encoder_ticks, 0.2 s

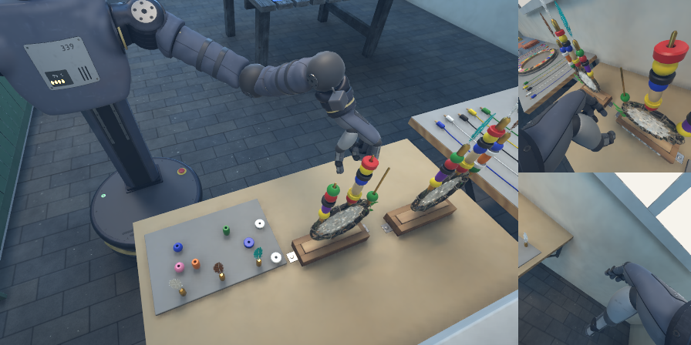R joints 99 51 -67 108 -106 95 -127, 540 -220 1035, 0 0 -100, 100 0 0, 96, tips 15 -12 123, 21 106 124, 4 106 125, -13 107 122, -28 104 102. L joints 52 47 -11 75 29 -89 55, 645 533 905, 26 -22 -94, -54 -84 5, 19, tips 15 -23 124, 15 -71 125, 7 -44 73, -10 -40 65, -22 -40 57. Torso joints 549. Base. Camera 907 179 1362, -57 27 -77, 41 91 2
3171,2629,1281,3279,836,3131,602,96,15,-12,123,21,106,124,4,106,125,-13,107,122,-28,104,102,2644,2584,1918,2906,2377,1038,2679,19,15,-23,124,15,-71,125,7,-44,73,-10,-40,65,-22,-40,57,549,0,0,2048

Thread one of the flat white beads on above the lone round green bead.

3171,2629,1281,3279,836,3131,602,96,15,-12,123,21,106,124,4,106,125,-13,107,122,-28,104,102,2554,2579,1932,3038,2366,1005,2758,20,15,-23,124,15,-72,125,7,-44,74,-10,-40,66,-22,-40,58,549,0,0,2048
